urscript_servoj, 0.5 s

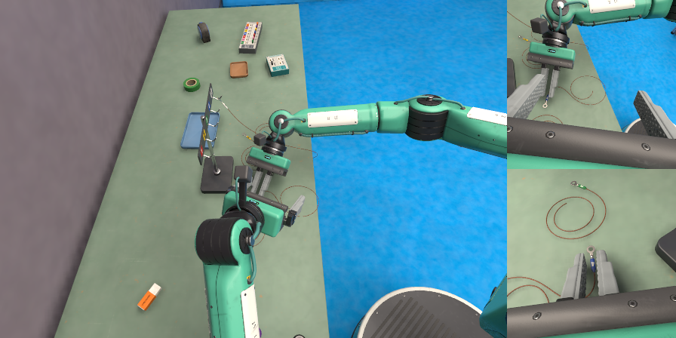R joints 76 -2 -82 42 -51 67 -80, 684 190 22, -28 78 -56, 94 34 0, 13. L joints 45 56 -21 113 -75 73 -26, 561 241 224, 29 -80 -53, -94 -35 1, 110. Torso joints 564. Camera 284 502 816, 47 -37 -80, -68 -73 -7
servoj([1.3274, -0.0396, -1.4354, 0.7277, -0.8830, 1.1726, -1.4036]) # right
rq_move(224) # right
servoj([0.7897, 0.9854, -0.3582, 1.9775, -1.3061, 1.2755, -0.4569]) # left
rq_move(0) # left
set_torso([0.564])

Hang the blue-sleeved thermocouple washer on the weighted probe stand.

servoj([1.3177, -0.0486, -1.4369, 0.7172, -0.8862, 1.1672, -1.4117]) # right
